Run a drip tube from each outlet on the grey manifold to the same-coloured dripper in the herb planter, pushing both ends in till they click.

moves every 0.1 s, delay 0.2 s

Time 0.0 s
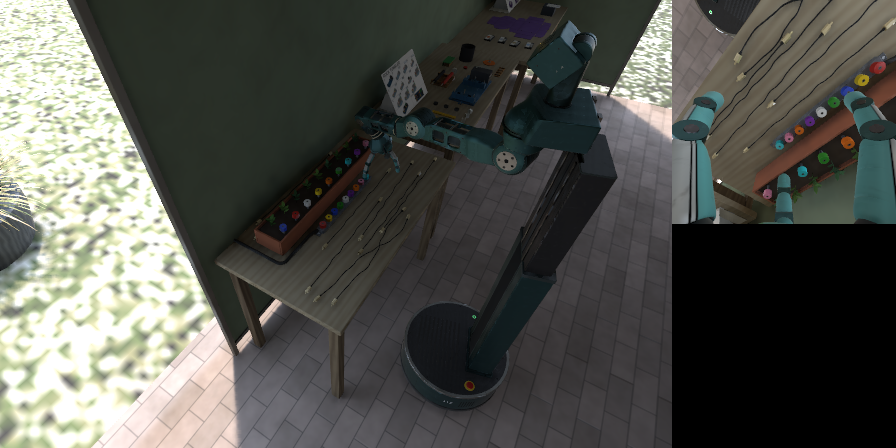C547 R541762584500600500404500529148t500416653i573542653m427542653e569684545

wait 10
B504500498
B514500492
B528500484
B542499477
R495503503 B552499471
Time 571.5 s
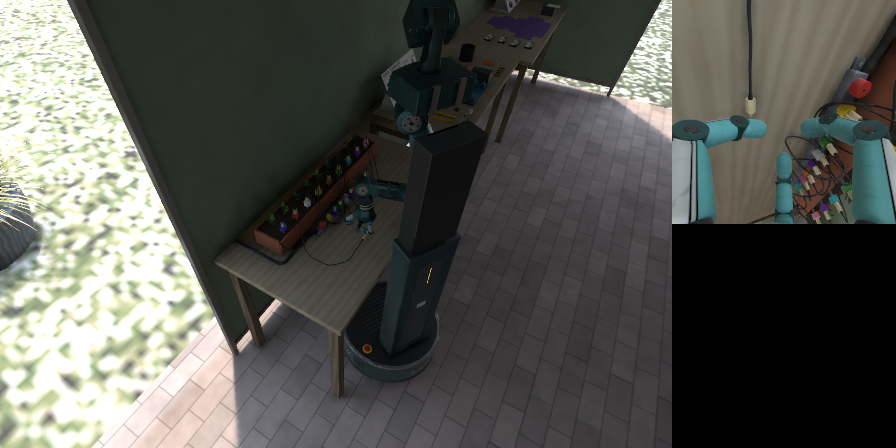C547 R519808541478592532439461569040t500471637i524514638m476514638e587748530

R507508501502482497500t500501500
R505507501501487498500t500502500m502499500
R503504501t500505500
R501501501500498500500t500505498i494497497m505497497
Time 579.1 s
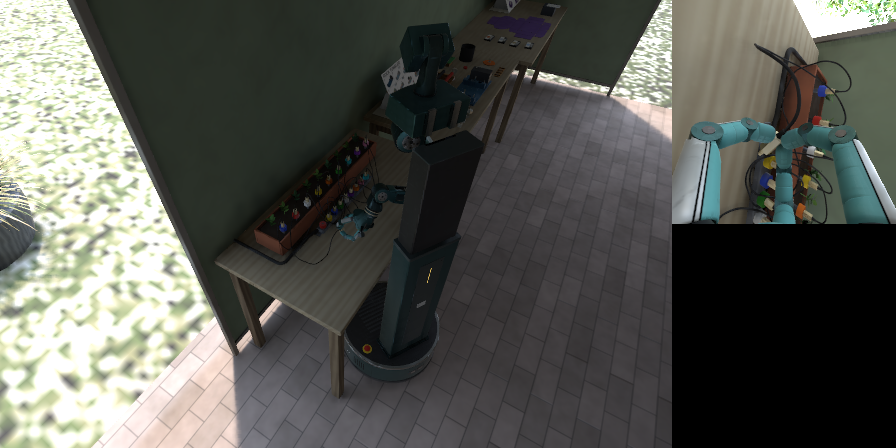C547 R497797524417555507460432561007t500480637i505503635m492505635e604757536

Rt500519487i485490483m515490485
Ri485490483m515490485
Ri485490483m515490485
Ri485489483m515489485
Ri485489483m514489485
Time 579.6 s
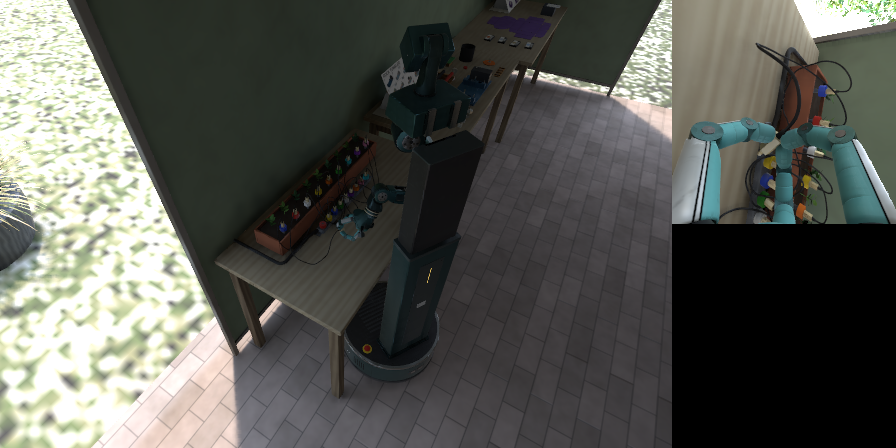C547 R497797524417555507460432561006t500480637i505503635m492505635e604757535

Ri485489483m514489485
Ri485489483m514489485
Ri485489483m514489485
Ri485489483m514489485
Ri485489483m514489485
R500501501503498500500i485489483m514489485
R499502503508494501500i485489483m514489485
R498503505514490501500i485489483m514489485
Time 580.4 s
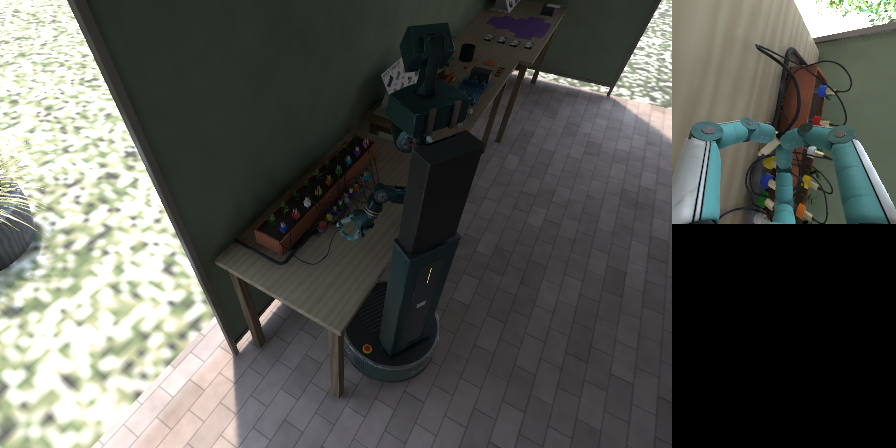C547 R497797524417555507460432561006t500480637i504503635m492505635e604757535

R498503506519486501500i485489482m514489485
R498503505521483501500i485489482m514489485
R498503504522482500500t500520486i484488481m515488484
R499502503522482500500t500522484i482487478m517487481
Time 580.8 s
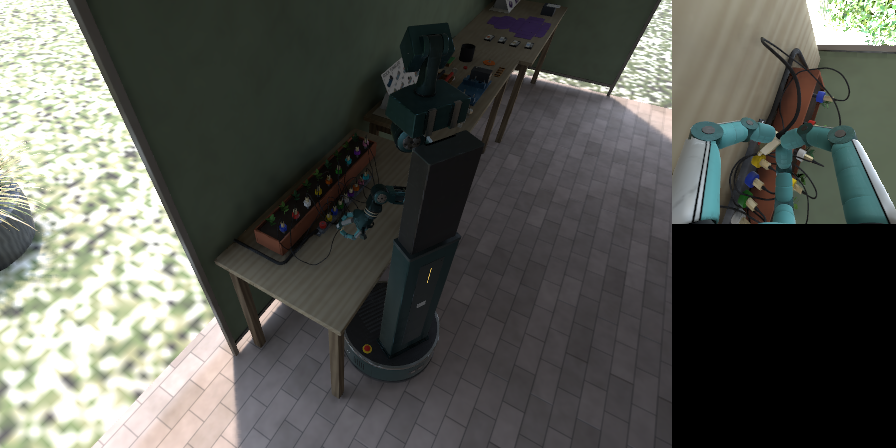C547 R497798526415553506454422542006t500480637i504503635m492505635e603757537

R500502502522481500500t500524482i480486475m519486478
R500502502522481499500t500524481i479485473m520485476
R501502501522481498500i480486473m520485476
R501501501521481498500i480486473m520485476
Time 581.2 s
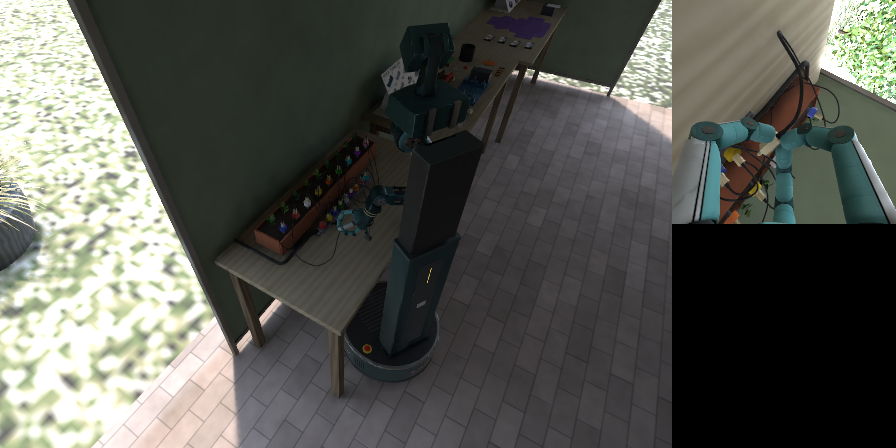C547 R496799527414552499448414502006t500480637i504502635m492505635e601758541

R501501500521481498500i480486474m520485477
R502501500521481497500i480486474m520485477
R503501500521481497500i480486474m520485477
R504501500521481496500i480486474m520485477
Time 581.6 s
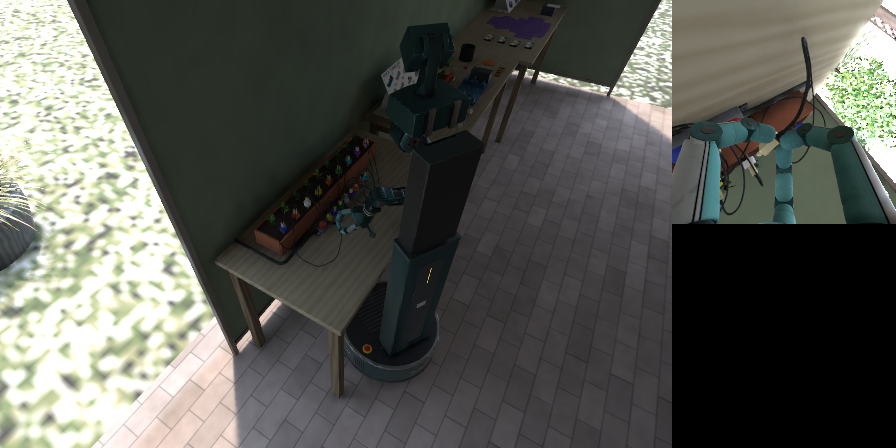C547 R497800527417556492451422461006t500480636i504502635m492505635e598759546

R504501500520481496500i480486474m520485477
R504500500520481496500i480486474m520485477
R505500500521481495500i480486474m520485477
R505499500521481495500i480486474m520485477
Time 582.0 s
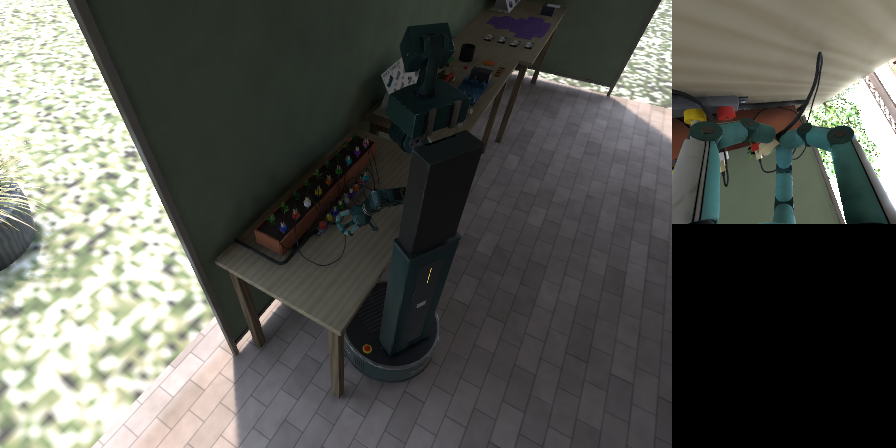C547 R499800527424564487463441428006t500480636i504502635m492505635e595760551

R505499501521481495500i480486474m520485477
R506498501521481495500i480486474m519485477
R507498501521481494500i480485474m519485477
R508498501521482494500i480485474m519485477
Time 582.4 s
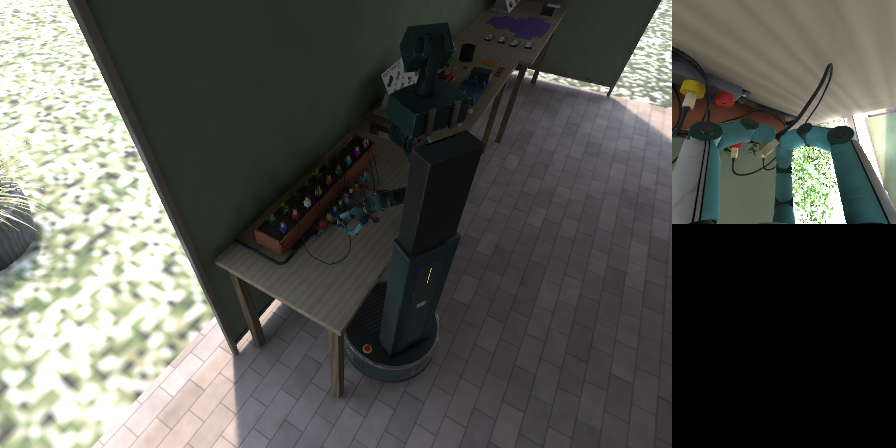C547 R501800527433573487484469406006t500480636i504502635m492505635e590761556

R508498502521482493500i480485474m519485477
R507497502521482493500i481485474m519485477
R507497502521482493500i481485474m519485477
R507497503521482493500i481485474m519485477
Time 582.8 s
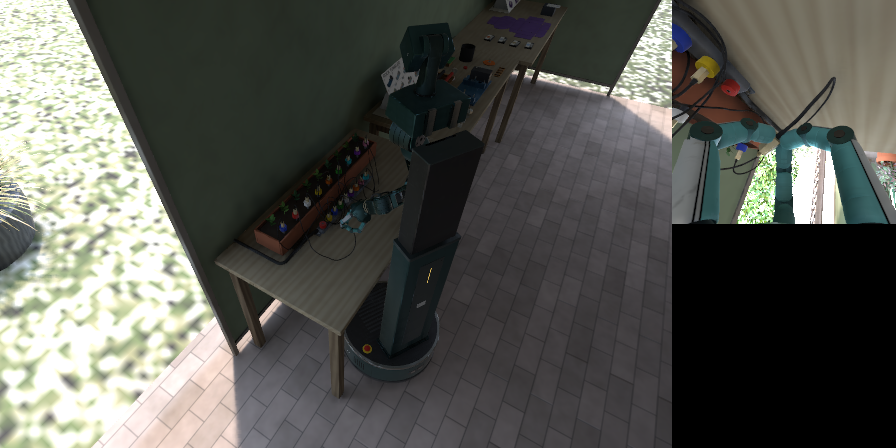C547 R505800528443582494509499400006t500480636i504502635m492505635e585761561

R507498504521482493500i481485474m519485477
R506498504522482492500t500524482i481485474m519485477
R505498504522483492500i481485474m519485477
R503498505522483493500i481485474m519485478
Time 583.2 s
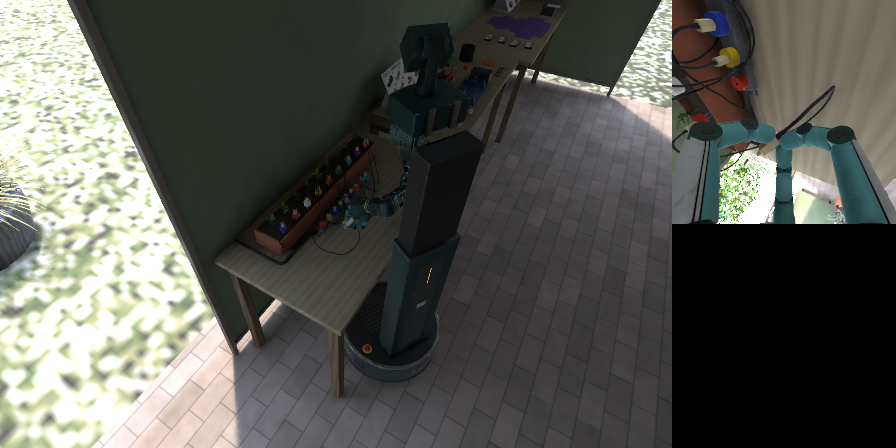C547 R508799529452587506536526410006t500480636i504502635m492505635e579762564

R501498505522483493500i481485474m519485478
R499498506523484493500i481485474m519485478
R496498507524485494500i481485474m519485478
R494498508525486495500i481485474m519484478
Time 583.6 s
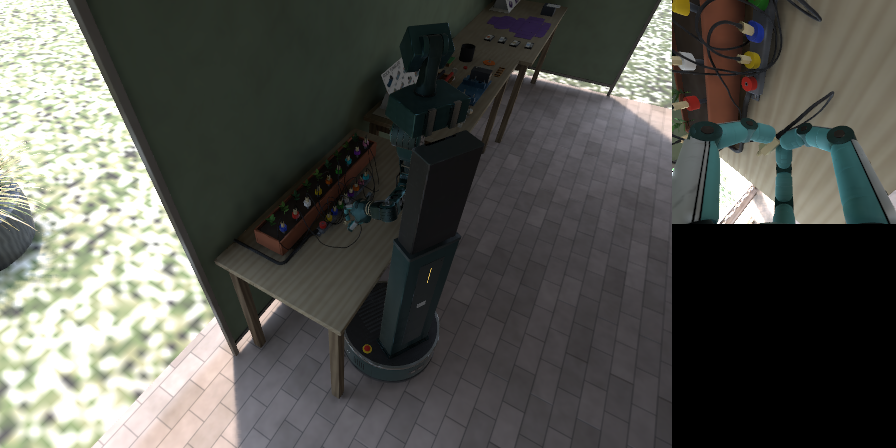C547 R510798532458588524560546434006t500480636i504502635m492505635e574763565

R491498508525487495500i481485474m519484478
R488498508525487495500i481485474m519484478
R486498509526488495500i481485474m519484478
R485498510526489495500i481485474m519484478
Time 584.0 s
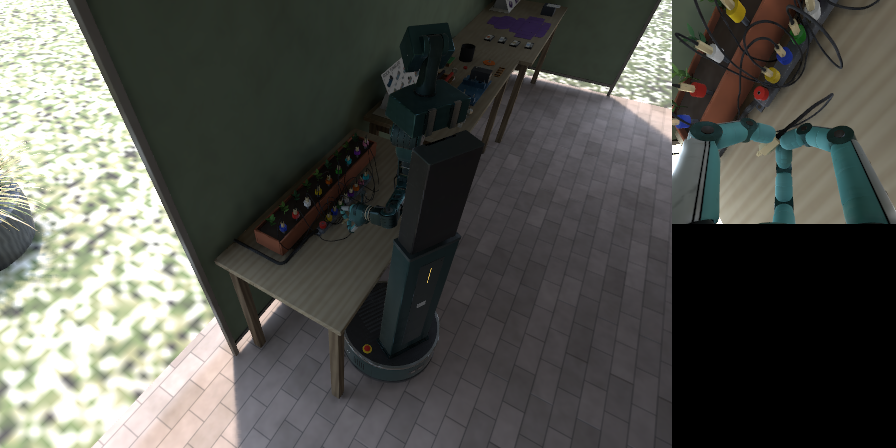C547 R507797536458579545575558467006t500480636i504502635m492505635e572764564

R483498510526490496500i481485474m519484478
R482498510527491496500i481485474m519484478
R481499510527492495500i481485474m519484478
R481500511527492494500i481485474m518484478
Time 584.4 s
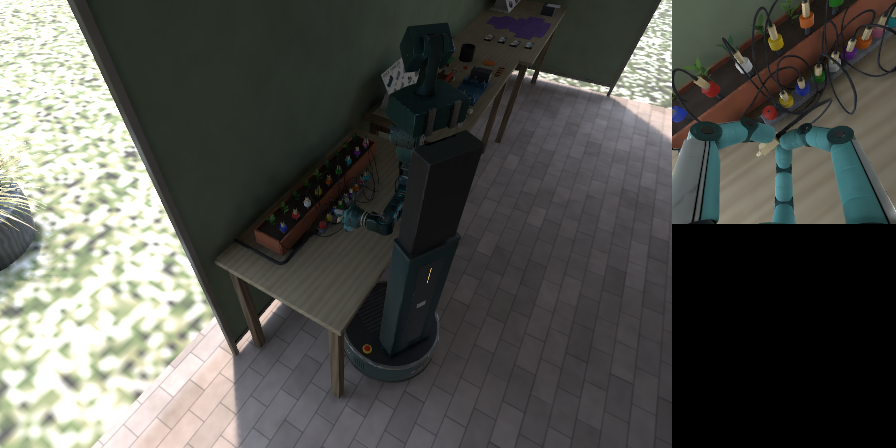C547 R501795540455561565582558502006t500480636i504502635m492505635e573765561

R481501511527492493500i481485474m518484478
R481503511526493492500i481485474m518484478
R481506511526493491500i481485474m518484478
R482510511526493490500i481485474m518484478
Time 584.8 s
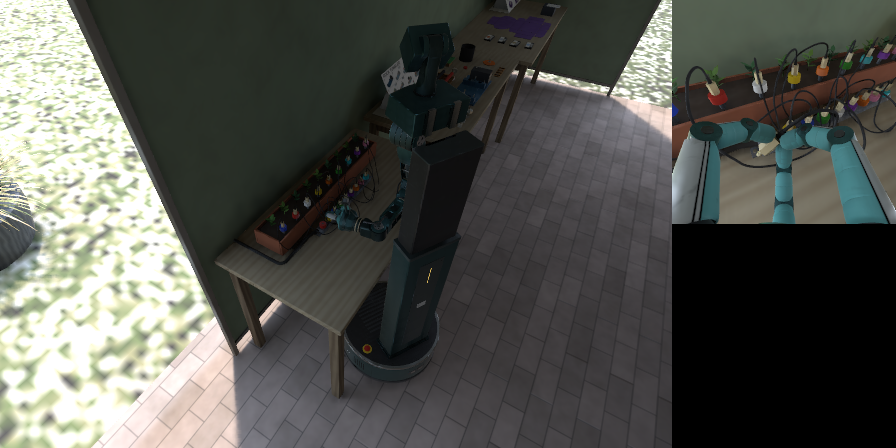C547 R492794546451536579584543532006t500480636i504502635m492505635e576766555

R483513512525493488500i481485474m518484478
R487513510519494490500i482485474m518484478
R494507505510497494500i482485474m518484478
R499502501i482485474m518484478
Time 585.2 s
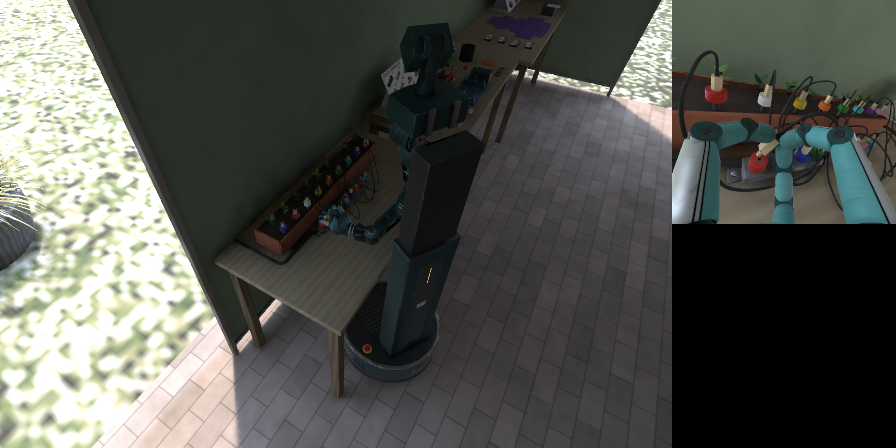C547 R485798551447513584585513551006t500480636i504502635m492505635e578767549

Ri482485474m518484478
R500500500i482485474m518484478
Ri482485474m518484478
Ri482485474m518484478
